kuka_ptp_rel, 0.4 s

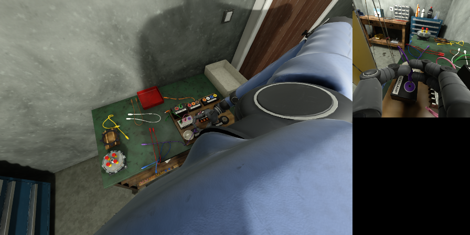R joints 65 83 -134 104 3 50 114, 351 -416 922, 9 94 -34, 100 -9 4, 0, tips 0 -13 159, 15 4 160, -15 12 159. Torso joints 942. Base. Head -39 58. Camera 107 -55 1742, 41 -33 -85, -63 -77 0

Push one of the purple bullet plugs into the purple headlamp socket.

PTP_REL {A1 -0.23, A2 -0.25, A3 0.01, A4 -0.22, A5 0.35, A6 0.04, A7 0.17}
